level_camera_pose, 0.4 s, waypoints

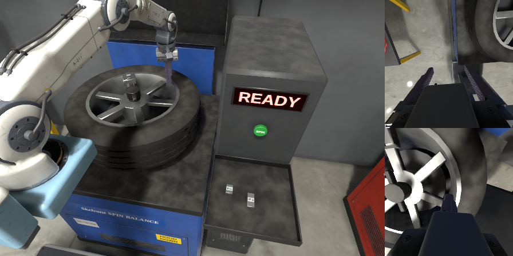R -101 517 839, -1 100 5, 99 1 11, 0. L -722 314 730, 0 100 0, 98 0 -19, 80. Camera 570, 0 69 72, 100 0 0
R475629460499600505599501511000 L319578433500600500598500481080

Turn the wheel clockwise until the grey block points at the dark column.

R483638455500600500600500508000 L319579433
